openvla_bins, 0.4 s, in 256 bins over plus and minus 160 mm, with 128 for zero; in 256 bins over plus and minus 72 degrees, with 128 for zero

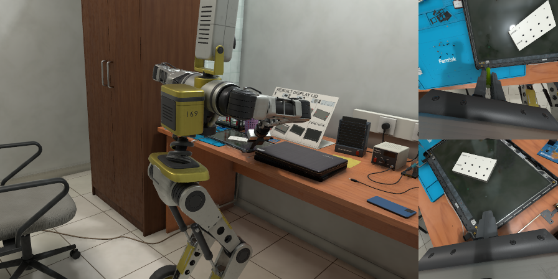R 218 34 1814, -23 55 80, 95 -4 30, 0. L 21 -113 1948, -6 95 31, 38 31 -87, 10. Base. Camera 1320, 4 -96 -29

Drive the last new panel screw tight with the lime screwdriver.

128 128 128 128 128 128 0 128 124 127 128 121 126 0 128 128 128
